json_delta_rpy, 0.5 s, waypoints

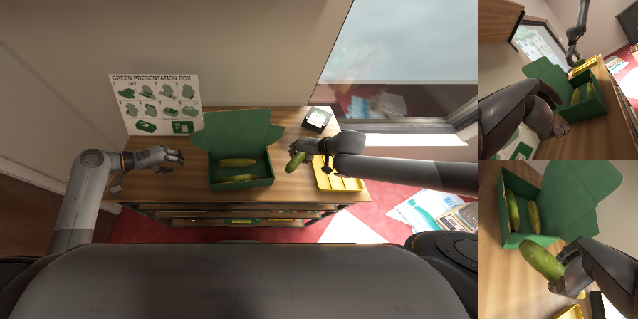R 482 -253 922, 10 -9 -99, 68 74 0, 30, tips 17 24 123, 26 70 124, 6 71 124, -15 69 121. L 416 241 966, 20 -38 -90, -41 81 -43, 37, tips 17 -20 123, 26 -73 124, 6 -73 125, -13 -41 67. Base. Head 0 58. Camera 119 -1 1489, 53 0 -85, 0 -100 0

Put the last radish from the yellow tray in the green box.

{"right": {"position": {"x": -7.4, "y": 185.7, "z": 11.7}, "rotation": {"roll": 0.5, "pitch": 0.0, "yaw": -32.9}, "grip": 0.16, "thumb": {"thumb_x": 0.5, "thumb_y": 18.2, "thumb_z": -4.3}, "index": {"index_x": -1.0, "index_y": -8.9, "index_z": -2.0}, "middle": {"middle_x": 0.0, "middle_y": -6.9, "middle_z": -2.0}, "ring": {"ring_x": -0.1, "ring_y": -2.7, "ring_z": -0.8}}, "left": {"position": {"x": 0.1, "y": 0.3, "z": -0.2}, "thumb": {"thumb_x": 0.1, "thumb_y": 0.1, "thumb_z": 0.0}, "index": {"index_x": -0.2, "index_y": 0.6, "index_z": 0.1}, "middle": {"middle_x": 0.0, "middle_y": 0.7, "middle_z": 0.1}, "ring": {"ring_x": -0.2, "ring_y": -0.4, "ring_z": -0.4}}, "head": {"pan": 0.1, "tilt": 0.0}}
